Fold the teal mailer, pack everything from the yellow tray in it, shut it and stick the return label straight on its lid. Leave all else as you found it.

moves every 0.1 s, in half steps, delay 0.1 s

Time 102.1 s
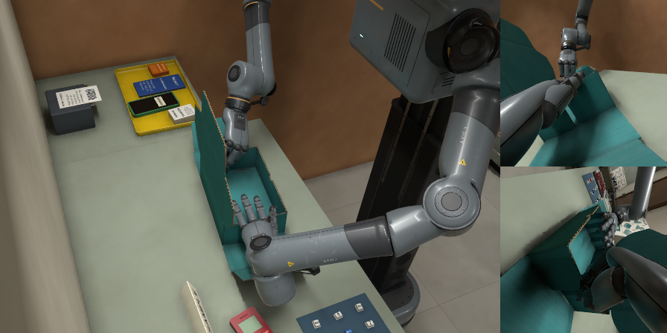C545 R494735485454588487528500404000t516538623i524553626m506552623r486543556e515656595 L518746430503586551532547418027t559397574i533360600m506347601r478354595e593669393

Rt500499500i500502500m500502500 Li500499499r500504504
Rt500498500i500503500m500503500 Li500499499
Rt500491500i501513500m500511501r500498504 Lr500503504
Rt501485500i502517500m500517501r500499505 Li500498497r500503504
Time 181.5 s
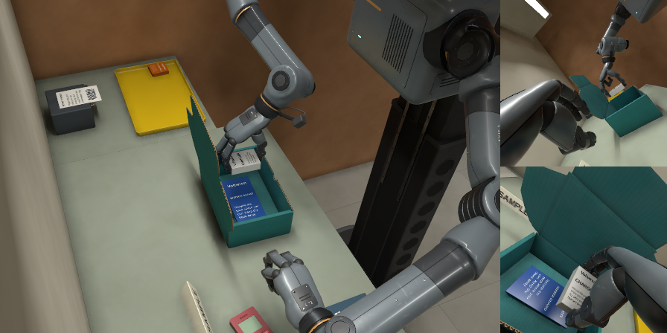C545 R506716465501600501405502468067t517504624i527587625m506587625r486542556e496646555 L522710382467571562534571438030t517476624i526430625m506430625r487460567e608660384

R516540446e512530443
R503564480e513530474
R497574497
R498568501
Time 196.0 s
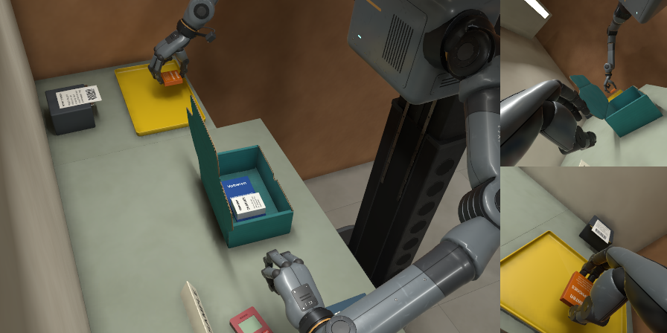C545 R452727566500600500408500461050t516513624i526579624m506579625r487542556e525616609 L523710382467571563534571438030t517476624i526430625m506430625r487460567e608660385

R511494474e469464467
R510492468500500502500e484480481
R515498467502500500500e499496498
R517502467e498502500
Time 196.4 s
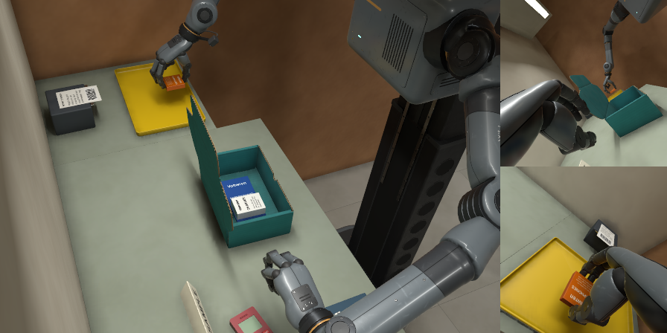C545 R454726559500600499408500461050t516513624i526579624m506579625r487542556e520610604 L522710382467571563534571438030t517476624i526430625m506430625r487460567e608660385

R517502465500502500500t503520497r500501500e490500491
R524498440e486498488
R532494413500502500500e480502482
R541490403e476506480
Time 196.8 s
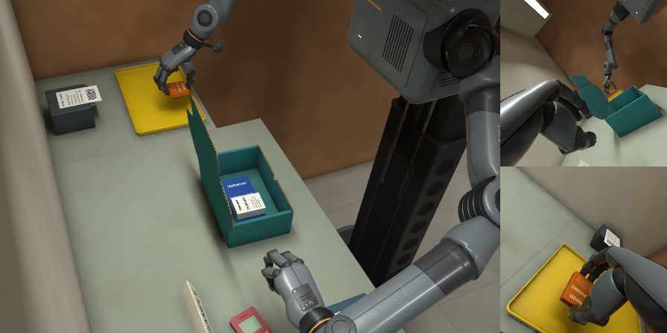C545 R458726549501600499407500462050t517513624i526579624m506579625r486543556e519611603 L523710382467571562534571438030t517476624i526430625m506430625r487460567e608660385

R549486405502502500500e478512482
R561482416500504500500e487516493
R573478432500504500500e499522504
R580474444500504500500e504522509
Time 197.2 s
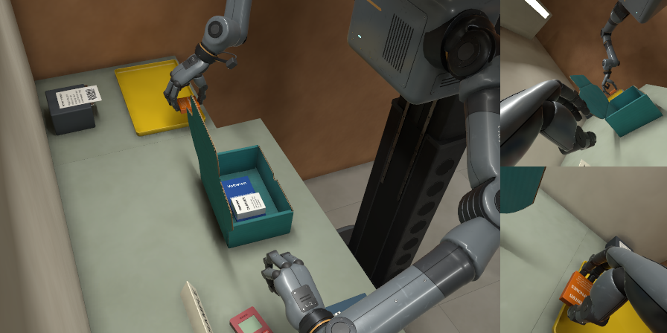C545 R469724529501600500407501464050t517513624i526579624m506579625r486543556e514613599 L523710382467571563534571438030t517476624i526430625m506430625r487460567e608660385

R582472447500504500500e499524504
R572476436500504502500e479526484
R560486420e456530456
R548492409e441526431
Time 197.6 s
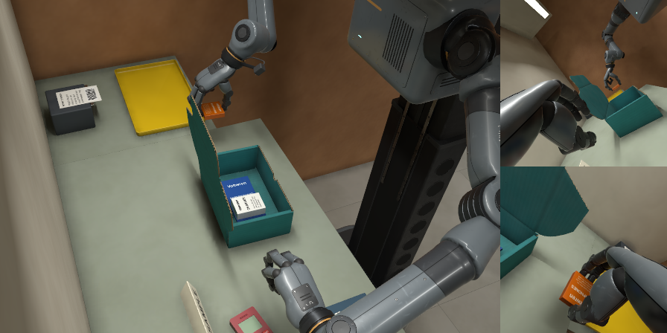C545 R486718517500600500405500467050t517513624i526579624m506579625r486543556e513618599 L523709382467571562534571438030t517476624i526430625m506430625r487460567e608660385

R539494403e439528416
R535496402e443528407
R536498400e450530398
R533500401e457528392
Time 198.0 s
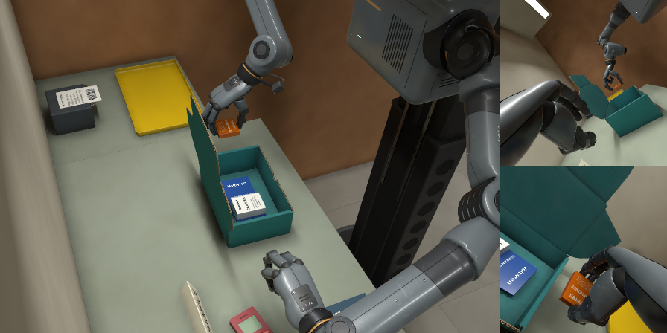C545 R495717496500600500405501468050t517513624i526579624m506579625r486543556e500624582 L522710382467571562534571438030t517476624i526430625m506430625r487460567e608660385

R532504401e470528391
R531508403e481530398
R530514408e490530401
R520536437
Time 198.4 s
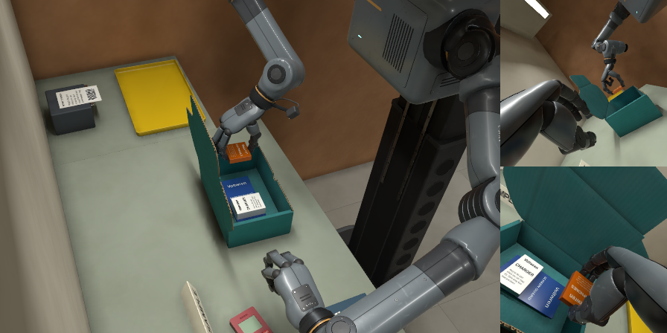C545 R502718474500600501405501467050t517513624i526579624m506579625r486543556e494631558 L523710382467571562534571438030t517476624i526430625m506430625r487460567e608660385

R508560469498500500500
R500574492
R496574501e508540485
R495554503t501520497m500490497
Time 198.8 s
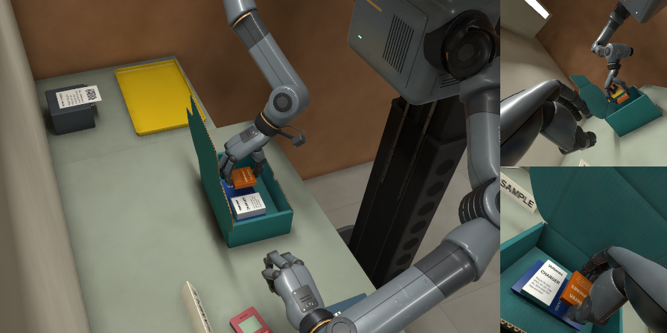C545 R505729465501600501405501468050t517513624i526579624m506579625r486543556e494640547 L523710382467571563534571438030t517476624i526430625m506430625r487460567e608660385

R498530500
R500518500
R502516500
R501512502
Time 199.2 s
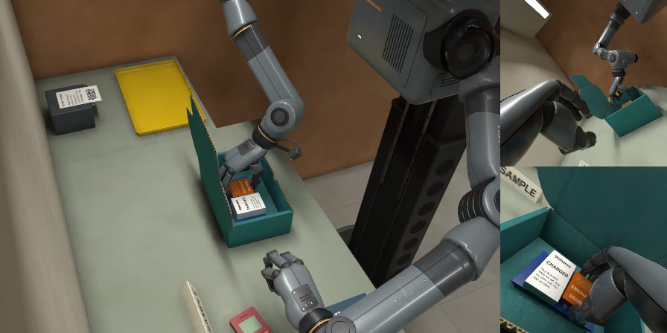C545 R504738465501600500405501468050t517513624i526579624m506579624r486543556e495645545 L523710382467571563534571438030t517476624i526430625m506430625r487460567e608660385

hold
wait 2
R500500500
hold
hold
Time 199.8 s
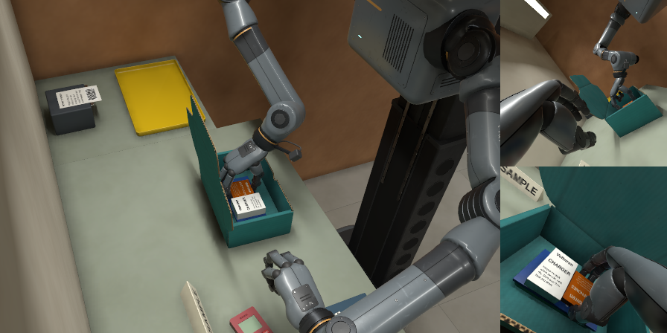C545 R505739465501600500405501468050t517513624i526579624m506579624r486543556e496646545 L523710382467571563534571438030t517476624i526430625m506430625r487460567e608660385

hold
R500500500
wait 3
Rt501516498i500492499m500493498
R500502502t500506500i500497500m500497500
Rt500499500i500501500m500501500
Rt500499500i500501500m500501500
R500504502t500499500i500502500m500502500
Rt500498500i500502500m500502500
Rt500495500i501506500m500506500r500500501
Rt500493500i501509500m500510500r500499505
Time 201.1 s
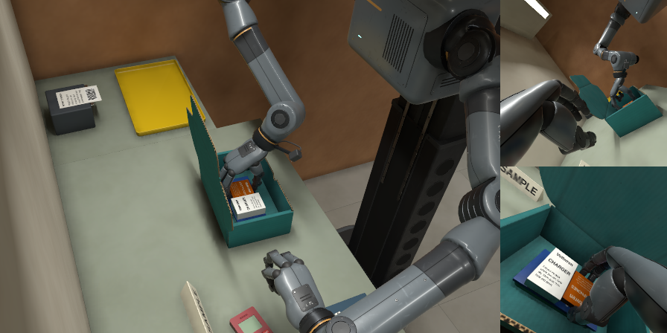C545 R505739465500600500405500468054t517510624i527581624m506580624r486543556e496646545 L523710382467571563534571438030t517476624i526430625m506430625r487460567e608660385

R498502501t500495500i501510500m500511500r500497506
Rt500498500i501505500m500509501r500498507
Ri500501500m500504501r500499505
Ri500498500m500498500r500500504
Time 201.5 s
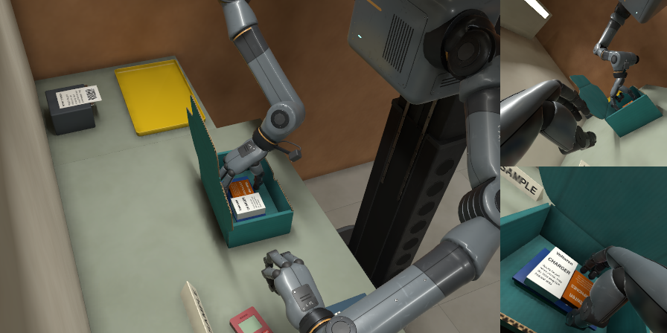C545 R504739465500600500405500468070t517504624i528590625m506591624r487541562e496646545 L523710382467571563534571438030t517476624i526430625m506430625r487460567e608660385

R500498498 L500496502t500502500i500499500m500499500
R500496498m500497500 L496470522495494497500
L493438546490486491500t500501500i500500499m500501500e585478491
R501496502 L493420560486482490500t500502500i500498500m500498500e592480497
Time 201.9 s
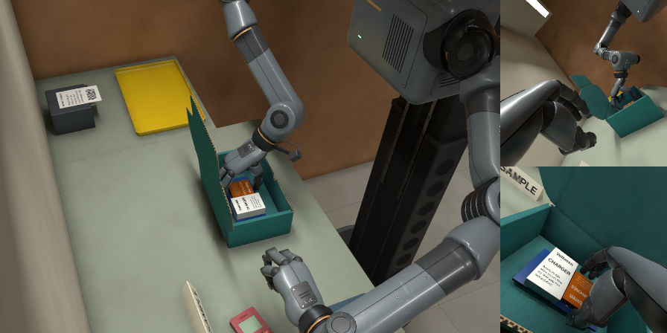C545 R504739465501600500405501468068t517504624i527589624m506589624r487541566e496646545 L522707384467572561536569437031t517477624i526429625m506429625r487460567e611659384

R503494503 L489414565484482490500t500501500i500499500m500499500e578480501
R501490502 L486412564484480490500t500503500i500497500m500496500e563464497
R498486500 L482412562486480490500t500501500i500499500m500499500e548438490
R498464500 L477416564486478488500t500503500i500497500m500497500
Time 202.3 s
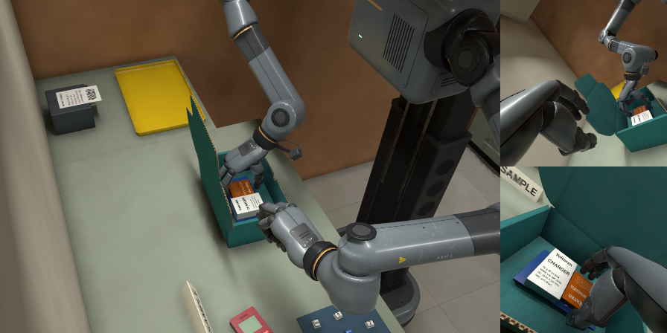C545 R505738465500600500405500468068t517504624i527589624m506589625r487541566e495645545 L519690397466581547550558436034t517479624i526428625m506428625r487460567e628653383

R501438502t500501500i500498500m500499500 L471422567487472486500t500501500i500499500m500500499
R504420509500494500500t500503500e490446522 L466436570487470484500t500504500i500497500m500497500
R504418517500486500500t501500500e491436535 L462450569489468485500t500501500i500499500m500499500
R498436524500480500500t500501500i500499500 L458464561491468487500t500503500i500497500m500496500
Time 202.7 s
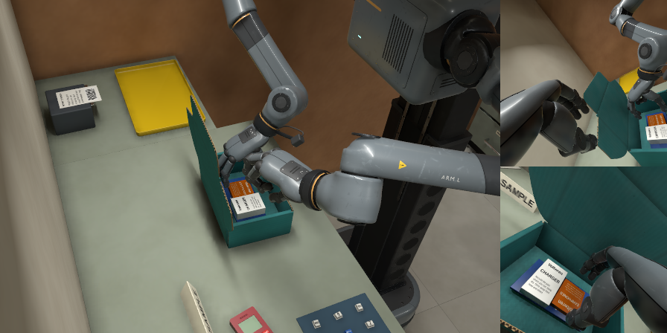C545 R505726466501600500406501466066t517505624i527587624m506588625r487541566e494638549 L513674410468589532568545442038t517481624i526426625m506426624r487460567e632633380

R491466529502474500500t500511500i499493500m500494499r500500499 L458472553492472490500t500502500m500498500
R488482532502470500500t500503500i500496500m500497500r500500501 L456474551494472490500t500503500i500497500m500497500
R487486536500468498500t500504500i500496500m500495500 L455474555495470488500e445516490
R488486538500464498500t500505500i500496500m500496500r500499500 L452474560493468488500t500503500i500498500m500498500e422536490
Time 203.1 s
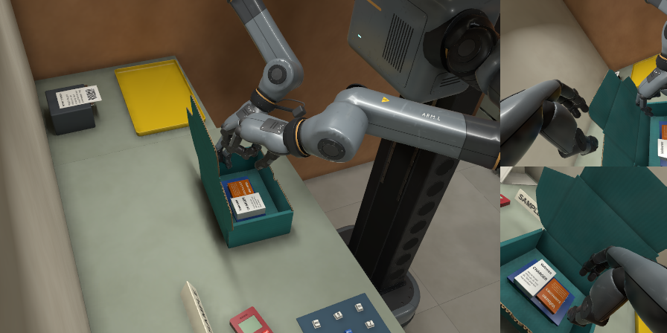C545 R503716472500600500414500449055t517512624i527582625m506584624r487541566e494628560 L505667422471594519583535456044t517484624i526423625m506423624r487460567e624624379

R487486542500462500500t500502500i500497500m500498500r500499500 L449472561491466487500t500502500i500498500
R484486546498464500500t500503500i500495500m500495500e527464571 L449474563492464490500
R482484547496464501500t500504500i500496500m500495500e534464570 L452480566494462492500m500499500
R479484548495464503500i500495500r500501500 L456490567496462493500
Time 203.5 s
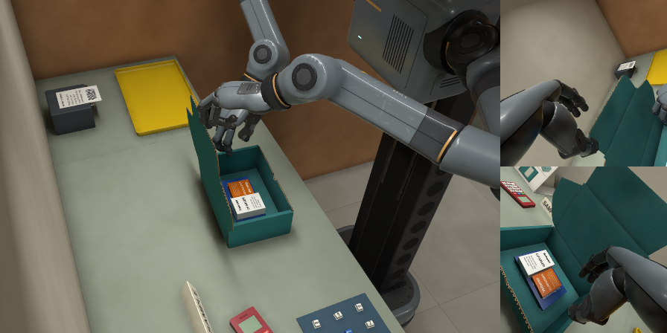C545 R501713481500600500431500428050t517514624i526579625m506581624r487540567e498620576 L495661435477597509594524476049t517486624i526421625m506421624r487460567e604633378

R476486552493464502500t500504500i500495500m500495500 L460498568497462495500
R474488553489466503500t500504500i500495500m500495500 L460502566496462499500
R471488559483468504500t500504500i500495500m500495500 L462504567498462501500
R472490561480470505500t500507500i500496500m500495500 L467506566498464500500m500501500
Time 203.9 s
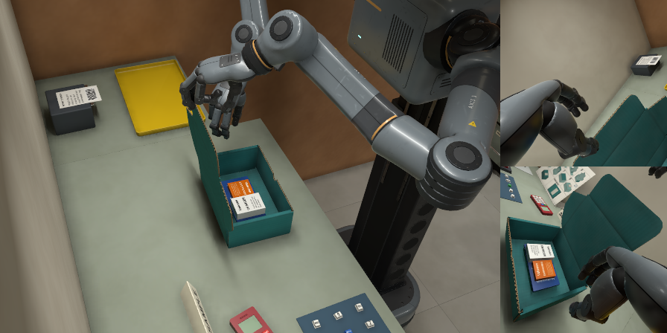C545 R496710491498600494453494412039t517518624i526573625m506574624r487541566e508615593 L486660450480598501598520504049t517486624i527420625m506420624r487460567e580639386

R477494550484476504500t500504500i500496500m500495500 L476508554498472500500i500501500
R482498537489484503500t500505500i500496500m500495500 L484510539498480501500
R484498529489486501500i500498500m500498500 L486512530500484500500
R484498529489486501500t500511498i500496499m500496499r500500499 L487512526500486500500t500498500i500502500m500502500
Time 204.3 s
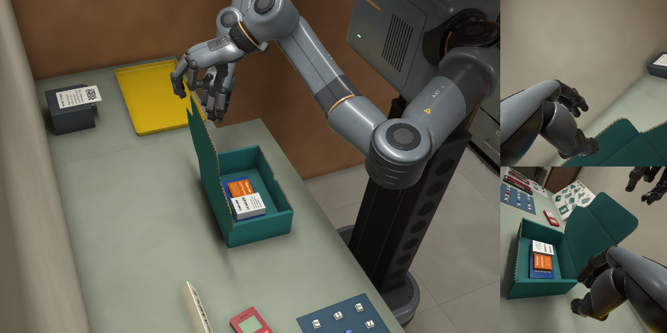C545 R490708502496598482471481406028t517524624i525568625m506568624r487541567e520618605 L480662462480598495595521524049t517486624i526421625m506421624r487460567e564642397

R479498534487484503500t500504500i500497500m500496500r500499500 L494524517500490500500t500496500e483504518
R474498539484482504500t500504500i500496500m500496500 L499534510t501488498i500506499m500505499r500500498
R468498535480482505500t500502501m500496501r500500501 L503542503t500497500i500504500m500504500r500499500
R463498524474482506500t500504500i500496500m500496500 L504548501t500496500
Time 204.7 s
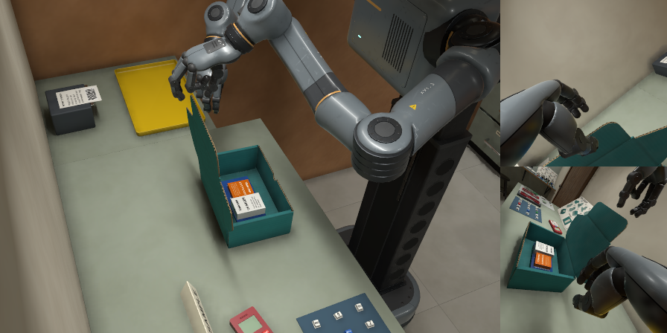C545 R486707509497596472483472405017t517530623i525564624m506564624r487540566e527624612 L479667466480598494593521532042t517482624i526423625m506423624r487460566e560643401

R455502513467484506500t500504500i500496500m500495500 L504548499t499503501i500499501m500499501r500500501
R448508501466488504500t500503500i500496500 L502530500t500497500i500505500m500504500
R447512489464492503500t501509497i500497499m500496498r500500499 Lt500496500m500505500
R448514476462494503500t499500500i500500501m500499500 L498500500t500495500i499506500
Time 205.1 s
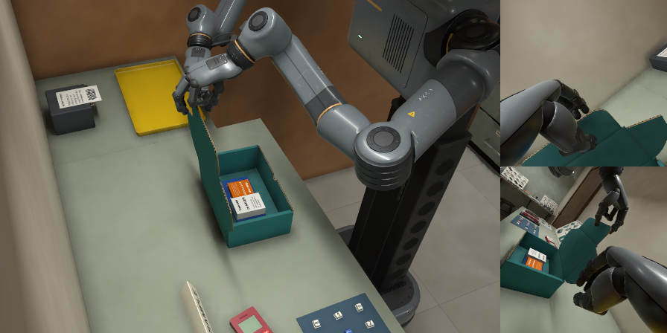C545 R476707512498587451496451413009t517534624i525560624m506559624r487540567e527634612 L479676466480598494593521531037t517480624i526426625m506426625r487460567e561647401

R449516473463496501500t500504500i500496500m500496500r500499500 Lt500496500i499505500m500505500
R450512471465496501500t499500501m500497501r500500501 Lt500496500i500505500m500505500
R457512466467496502500t500503501i499494500m500496501 Lt500496500i499506500m500505500
R476510450473498501500t500504500i500495500m500496500 Lt500496500i499506500m500505500
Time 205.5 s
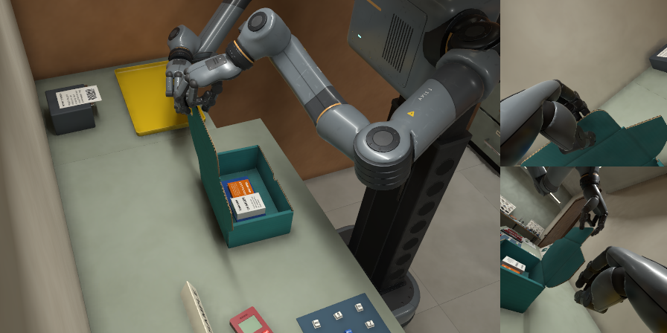C545 R465709506500570428500428430001t517538623i524556625m506555624r487540567e523653604 L479676466480598494593521531025t517474624i525434625m506433625r487460567e561647401

R499508438482498499500t500502499i500499499m500499499 Lt500496500i499506500m500505500
R520500431490500499500t502515495i499493497m500492496r500500498 Lt500496500i499506500m500505500
R528498439t504528487i499486494m500487493r500500497 L502500499t500495500i499506500m500505500
R519496466t506538478i498479490m500481489r500500497 Lt500495500i499506500m500505500
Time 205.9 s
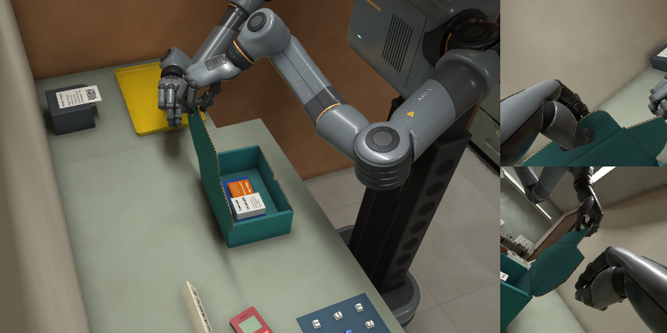C545 R464710493501558418501418442000t517542623i524553624m506552624r487540567e520664595 L479676466480598494593521531014t517470624i525441625m506439625r487460567e561647401

R506498491r500500497 Lt500495500i499506500m500505500
Rr500500497 Lt500495500m500505500
Rr500500497 Lt500495500i500503499m500505500
Rr500500497 L500502500t501490497i499507497m500504498
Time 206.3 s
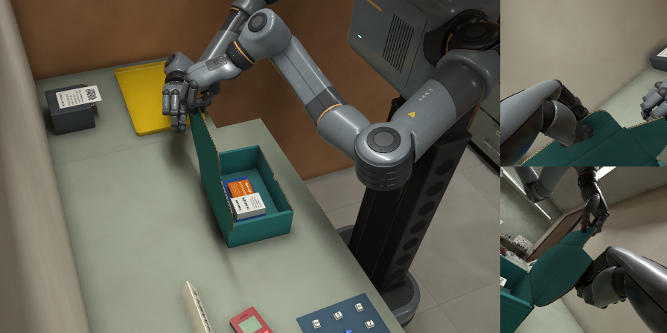C545 R466710488501558418501418442000t516546622i524553624m506548622r487540563e520665594 L479676466480598494593521531003t517465624i524447626m506445625r487460567e561647401

Rr500500497 L500504500t503476489i499515493m500510493r500500497
L500506500t506463479i498522489m500516489
Rr500501497 L500508500t506463478i498523488m500516489r500500497
R505500503 Lt506464479i498524488m500517490r500500497
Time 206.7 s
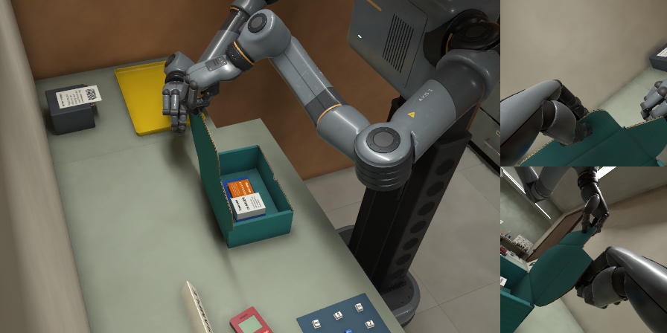C545 R466710488501558418501418442000t516546622i524553624m506548622r487540559e520665594 L479676466480598494593521531000t516461623i524448625m506447623r487460564e561648401

R520498511500498500500 Lr500500497
R534496519r500501499 Lt507465480r500500497
R545496518r500501499 Lr500500497
R548498512500498500500r500501499
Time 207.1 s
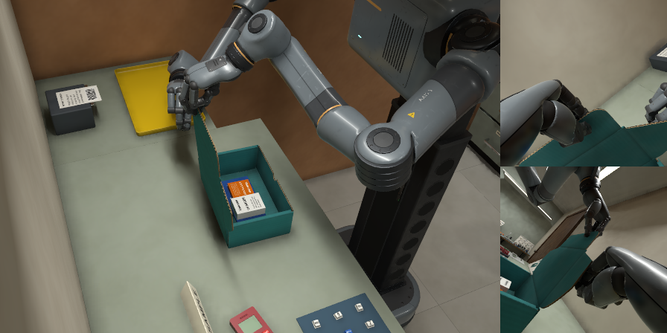C545 R470710491501558419501419442000t516546622i524553624m506548622r487542557e522664597 L479676466480598495593521531000t516460622i524448625m506447623r487460561e561648401

R546498506500500500500 Lr500499497
R546498497500502500500
R546498489500504500500
R544498480500508500500 Lr500499499
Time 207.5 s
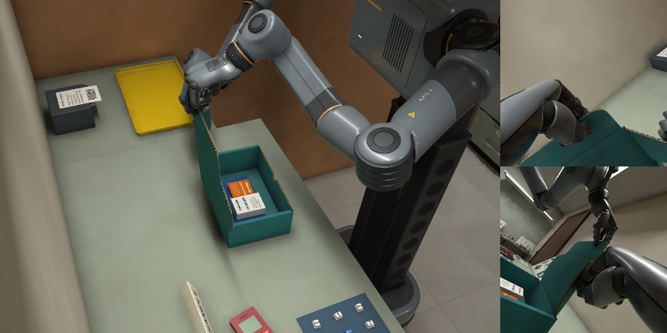C545 R480709492501558419501419442000t516546622i524553624m506548622r486543556e528662603 L479676466480598495593521531000t516461622i524448625m506447623r487459558e561648401

R537496468500514502500
R531496460498520501500
R522496456498524500500
R514496454500530500500
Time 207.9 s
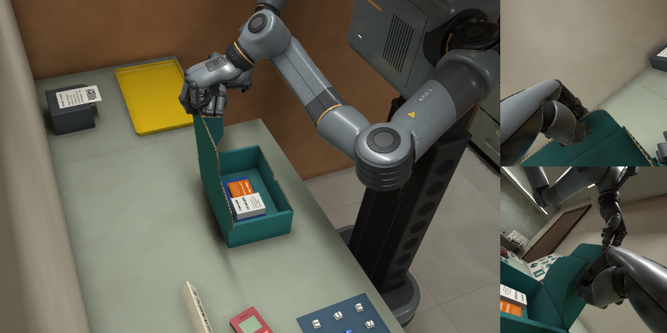C545 R488709486492558419495418442000t516546622i524552624m506548622r486543556e536667606 L479676466480598495593521531000t516460622i524448625m506447623r487458557e561648401

R506496452500534500500
R499498454500534500500
R494500459500532500500
R489500462500528500500
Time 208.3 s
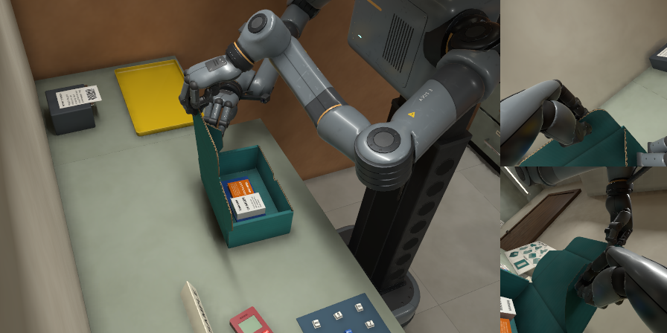C545 R489708477474558423482418445000t516546622i524552624m506548622r486543556e551683600 L479676466480598494593521531000t516460622i524448625m506447623r487458557e561648401

R486502467500522500500
R486502476500518500500
R491502487
hold
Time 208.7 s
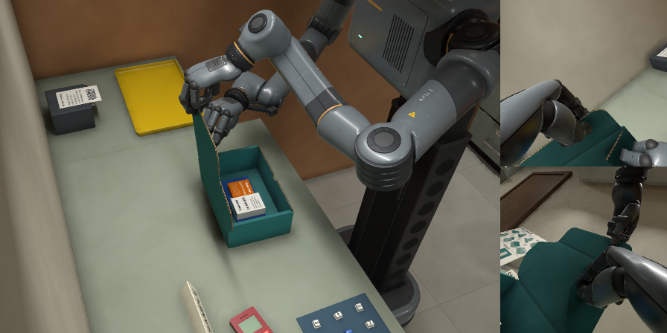C545 R487708471461558428473418449000t516546622i524552624m506548622r486543556e565694587 L479676466480598494593521531000t516460622i524448625m506447623r487458557e561648401

hold
R513502516500488500500
R524502535500474500500
R518502544500468500500
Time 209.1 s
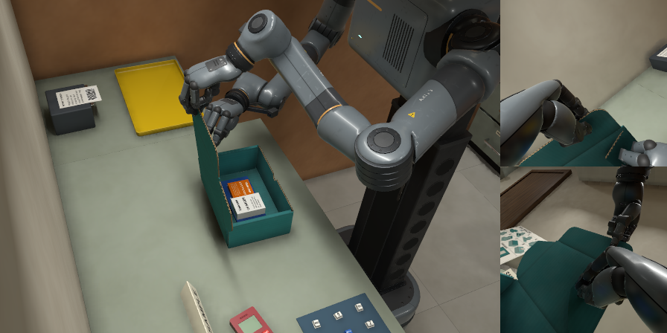C545 R488708471463558427474418448000t516546622i524552624m506548622r486543556e564693589 L479676466480598495593521531000t516460622i524448625m506447623r487458557e561648401

R502502542500468500500
R492502539500468498500
R485500542500468498500
R484496547500472500500
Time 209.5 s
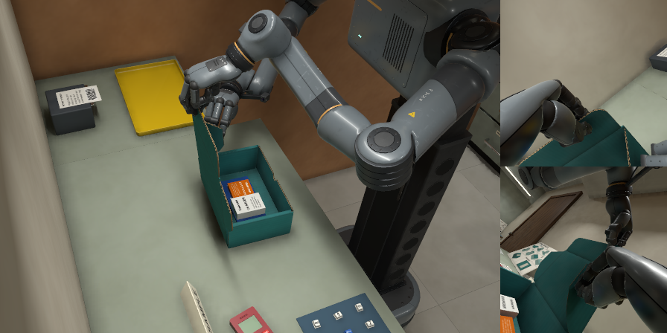C545 R490708480481558421487418444000t516546622i524552624m506548622r486543556e545676604 L479676466480598494593521531000t516460622i524448625m506447623r487458557e561648401

R484492554500476500500e446426519 Li498525487m500516490r500499499
R489482565500482498500
R494474573500490498500
R500482548
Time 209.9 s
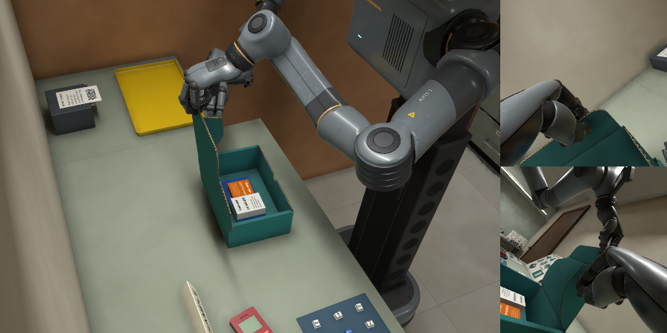C545 R488706492495558419497418442000t516546622i524552624m506548622r486543556e534660609 L479676466480598495593521531000t516460622i524448625m506447623r486457556e561648401

R502494515500498500500
hold
hold
hold
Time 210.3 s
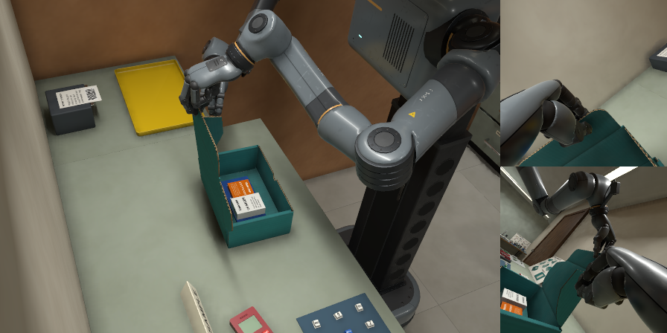C545 R488704498496558419498419442000t516546622i524552624m506548622r486543556e535655612 L479676466480598495593521531000t516460622i524448625m506447623r486457556e561648401

hold
hold
hold
hold
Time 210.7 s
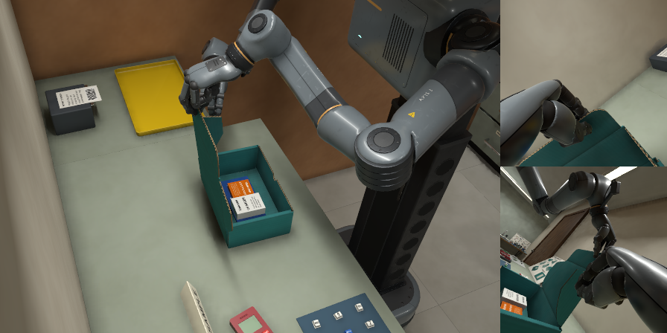C545 R488704498496558419498419442000t516546622i524552624m506548622r486543556e535655612 L479676466480598495593521531000t516460622i524448625m506447623r486457556e561648401

L498502500t504481493i499513495m500508496
L498500501t501500500i500501500m500501500
L498500501t500501500i500499500m500499500
Lt500501500i500498500m500498500
R500500500 Lt500501499i500497500m500498499
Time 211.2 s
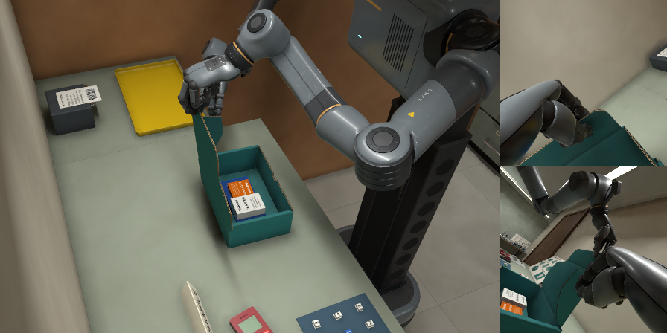C545 R488704498496558419498419442000t516546622i524552624m506548622r486543556e535655612 L479676466480598494593521532001t516463623i524446626m506446624r486457556e561648401

L500500500t500502499i500497499m500497499
Lt500508500i501489499m500491500r500502504
Lt500508501i501491499r500503506
Lt500505501m500494501r500502508
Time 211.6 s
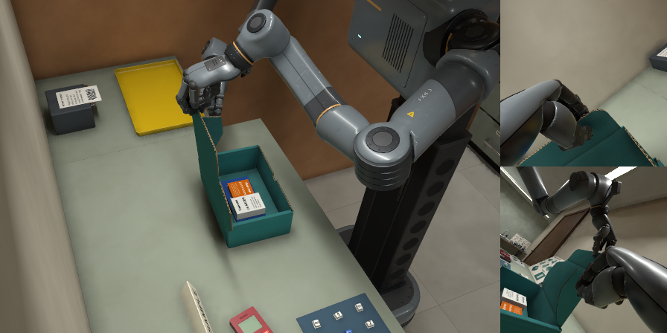C545 R488704498496558419498419442000t516546622i524552624m506548622r486543556e535655612 L479676466480598494593521531011t516467622i525440625m506440623r487458558e561648401

R500494500502500500500m500486491 L500494500t500503501i500497500m500497501
R495460505516502500500t505524487i499486494m500492495r500499502 L498470500500498502500t501506501i501494501m500493501r500500505e494482499
R489422510532504498500t502507497i500495498m500500499r500498506 L499444496499500504500t501503500i500497500m500497500e493470496
R492406508536506497500t501489501i501507500m500512502r500499507 L506434483499506506500t500507500i501493500m500493500
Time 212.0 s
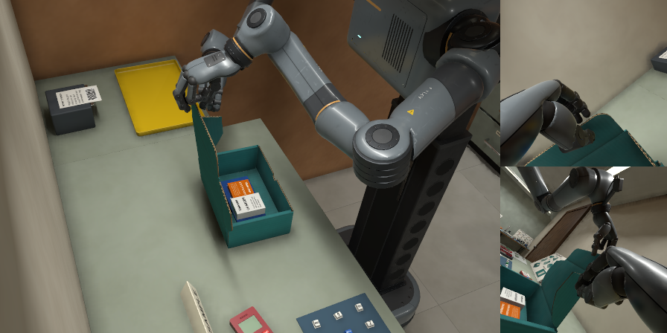C545 R487698499496565424497424435000t516546622i524553625m506548622r487542557e534651613 L478672466479598494592522532024t517474624i525433625m506433625r487460565e561646401

R495404503536508495500t500493502i500502500m500507502r500500507 L515442465498514508500t500507500i501493500m500493500
R496410493536510495500t500488502i501507500m500510502r500500505 L528462439500524508500
R495422480534512496500t500494501i500503500m500504501 L539484419500532506500
R496446476524514496500t500491500i501508500m500508500r500499502 L537494429499528506500
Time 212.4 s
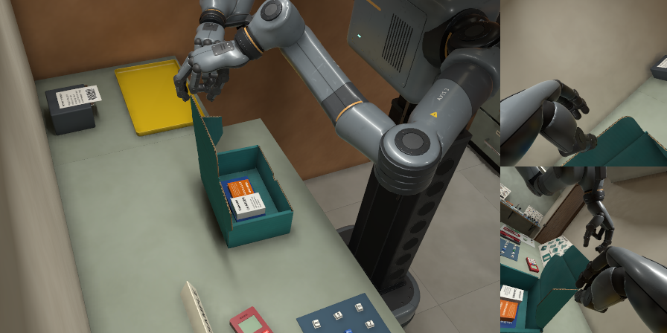C545 R485679500494583445490445417005t517536624i524558625m506558624r487541565e533623615 L482661456473596496594527519038t517480624i526426625m506426625r487460566e568642393

R496468476516514496500t500488500i501511500m500511500 L527496449499520504500e577482458
R494480482509512496500t500484500i501516500m500516500 L520496464500516502500
R494480482507512498500 L517496467500516502500
R497480479509512496500t500500499i500499500m500499500 L517498465501514502500
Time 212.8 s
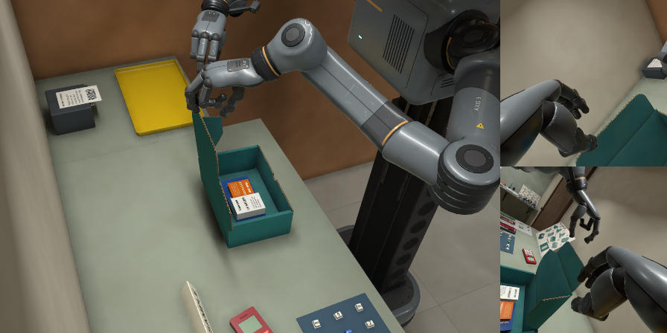C545 R484672495492589456480455413033t517522624i526572625m506572625r487540567e531614613 L488660445470595500595530503039t517481624i526425625m506425625r487460566e587639383

R501480471509512496500t500499500i500501500m500501500 L518498461501514504500
R502482468507512498500t500496500i500503500m500503500 L519500459501514504500
R502486469505512497500 L516502463501514502500
R501488473505514495500t500496500 L515502467501514502500
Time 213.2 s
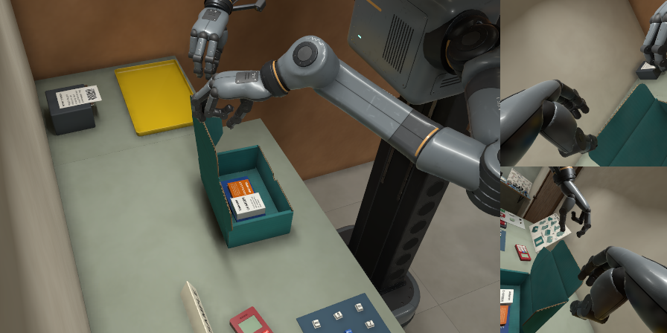C545 R484669489489592462471460413040t517519624i526575625m506575625r487540567e527611609 L492660437468595504594533493039t517481624i526425625m506425625r487460566e600636379

R495490478507512496500 L512500470501514504500
R495492488505508497500 L507500481
Re497480489
hold
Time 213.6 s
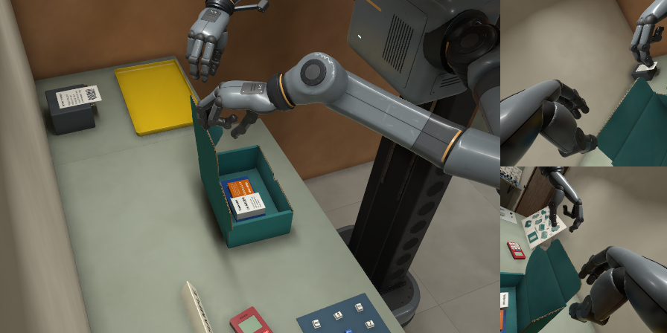C545 R483667486489593466463464414044t517516624i526577625m506577625r487540567e522606604 L494660432466594507593535486039t517481624i526425625m506425625r487460566e609631378

Re501482494
hold
Re501482494
hold
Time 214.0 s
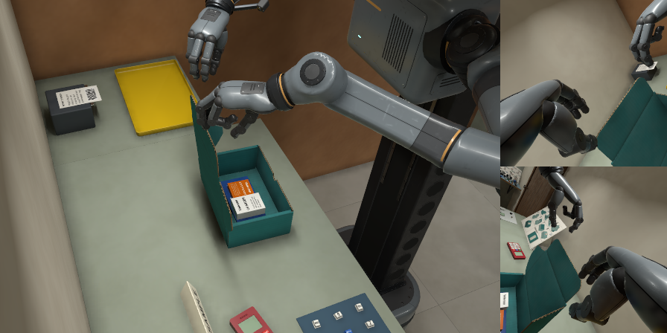C545 R483667486489593466464464414044t517516623i526577625m506577625r487540567e522602603 L494660432466594507593535486039t517481624i526425625m506425625r487460566e609632378

Re501484494
hold
hold
hold
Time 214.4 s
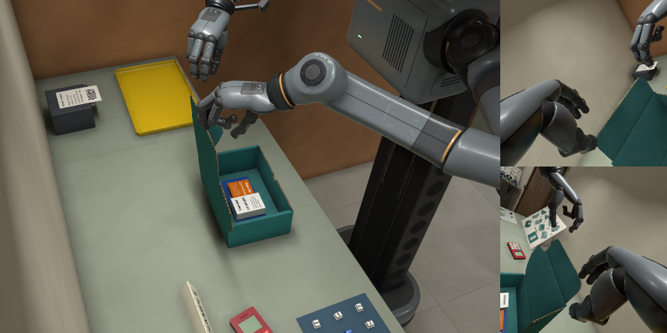C545 R483667486489593466464464414044t517516623i526577625m506577625r487540567e522599602 L494660432466594507593535486039t517481624i526425625m506425625r487460566e609631378

hold
R500500500
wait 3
Re502492499
Re504492499
